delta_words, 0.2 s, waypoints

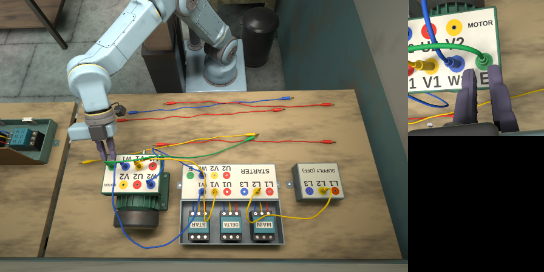R -263 584 208, 5 75 -66, -100 -1 -9, 12. Base. Camera 779, -4 92 40, 100 4 0

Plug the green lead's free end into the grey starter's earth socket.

R right 10 up 20 away 22 tipaway 2 cw 2 open 1 B500500500
